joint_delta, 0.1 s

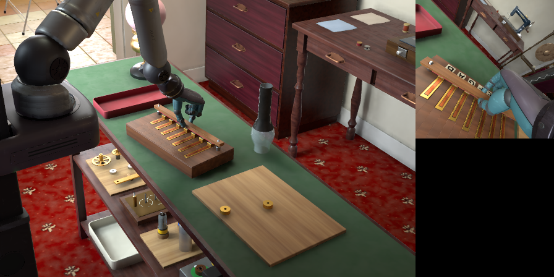R joints -19 56 1 110 21 -25 -10, 524 153 76, 1 -1 -100, 99 11 1, 5, tips 15 33 123, 16 60 125, 6 45 63, -10 42 56, -22 41 51. Torso joints 815. Base. Camera -311 -1161 940, 49 71 -51, 83 -56 2

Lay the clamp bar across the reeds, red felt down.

R502512502495497493502495t502516495i502484494m500500500r500500500l501500500 B500500500
